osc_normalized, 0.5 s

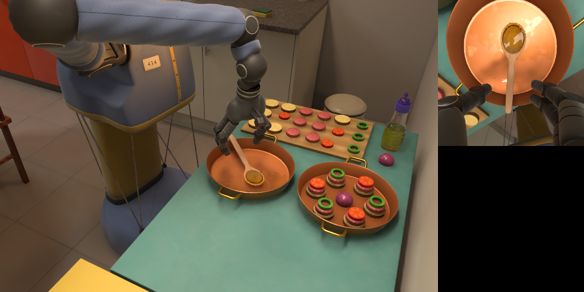R 614 -140 78, -14 8 -99, -51 -86 0, 77, tips 0 -50 177, 15 49 178, -15 49 178. Base. Camera 1137 -894 729, -51 63 -59, 78 62 0

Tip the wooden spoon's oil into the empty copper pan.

[-0.034, 0.014, -0.184, 0.000, 0.000, 0.000, 0.53, 0.000, 0.086, -0.002, 0.000, -0.088, -0.002, 0.000, -0.085, -0.002, 0.000, 0.000, 0.000]
